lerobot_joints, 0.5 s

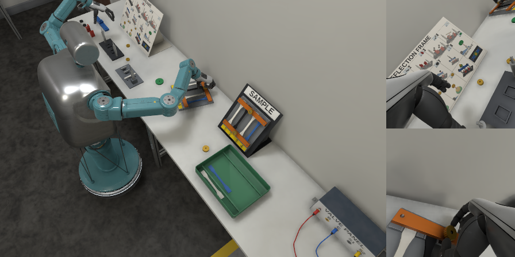R joints 93 32 -80 74 44 -86 81, 685 -267 31, 0 -1 -100, 78 -63 0, 16, tips 16 24 107, 17 67 107, 7 44 67. L joints -7 78 52 103 94 -88 -13, 428 503 172, 0 0 -100, -94 33 0, 96, tips 15 12 123, 21 -106 124, 4 -106 125. Torso joints 210. Base. Camera -34 -1134 1281, 32 45 -83, 81 -59 0
{"right_j1.pos": 93.3, "right_j2.pos": 31.5, "right_j3.pos": -80.5, "right_j4.pos": 73.6, "right_j5.pos": 44.4, "right_j6.pos": -86.2, "right_j7.pos": 80.8, "right_grip.pos": 17, "right_thumb_x.pos": 16.4, "right_thumb_y.pos": 24.2, "right_thumb_z.pos": 107.3, "right_index_x.pos": 17.4, "right_index_y.pos": 67.4, "right_index_z.pos": 107.5, "right_middle_x.pos": 6.6, "right_middle_y.pos": 43.9, "right_middle_z.pos": 66.7, "left_j1.pos": -6.8, "left_j2.pos": 78.1, "left_j3.pos": 52.1, "left_j4.pos": 102.9, "left_j5.pos": 94.2, "left_j6.pos": -87.8, "left_j7.pos": -12.8, "left_grip.pos": 100, "left_thumb_x.pos": 15.2, "left_thumb_y.pos": 12.0, "left_thumb_z.pos": 123.1, "left_index_x.pos": 21.2, "left_index_y.pos": -105.7, "left_index_z.pos": 124.2, "left_middle_x.pos": 4.1, "left_middle_y.pos": -106.2, "left_middle_z.pos": 125.3, "t1.pos": 210.4, "forward.pos": 0.0, "left.pos": 0.0, "turn_left.pos": 0.0}

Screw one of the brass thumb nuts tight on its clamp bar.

{"right_j1.pos": 91.9, "right_j2.pos": 42.3, "right_j3.pos": -78.1, "right_j4.pos": 71.7, "right_j5.pos": 74.8, "right_j6.pos": -56.0, "right_j7.pos": 10.6, "right_grip.pos": 15, "right_thumb_x.pos": 17.5, "right_thumb_y.pos": 27.1, "right_thumb_z.pos": 106.4, "right_index_x.pos": 17.9, "right_index_y.pos": 65.0, "right_index_z.pos": 107.6, "right_middle_x.pos": 6.6, "right_middle_y.pos": 43.8, "right_middle_z.pos": 74.6, "left_j1.pos": -6.9, "left_j2.pos": 78.0, "left_j3.pos": 52.0, "left_j4.pos": 102.9, "left_j5.pos": 94.1, "left_j6.pos": -87.6, "left_j7.pos": -12.9, "left_grip.pos": 100, "left_thumb_x.pos": 15.2, "left_thumb_y.pos": 12.0, "left_thumb_z.pos": 123.1, "left_index_x.pos": 21.2, "left_index_y.pos": -105.7, "left_index_z.pos": 124.2, "left_middle_x.pos": 4.1, "left_middle_y.pos": -106.2, "left_middle_z.pos": 125.3, "t1.pos": 211.5, "forward.pos": 0.0, "left.pos": -0.2, "turn_left.pos": 0.0}
